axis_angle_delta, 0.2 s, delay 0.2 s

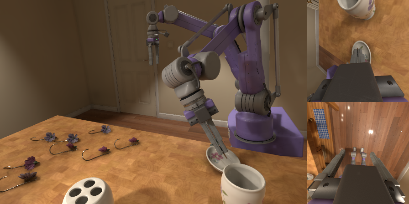R 471 54 250, 0 0 -100, 0 -100 0, 80. L 50 567 71, -52 4 -85, 80 38 -47, 2. Camera 44 997 350, 41 -85 -32, -91 -41 -5

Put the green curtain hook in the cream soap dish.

right position: 0.0 0.0 0.0
left position: -0.8 0.1 -0.8; rotation: -0.63 0.67 -0.40 0.1; gripper: 0.0
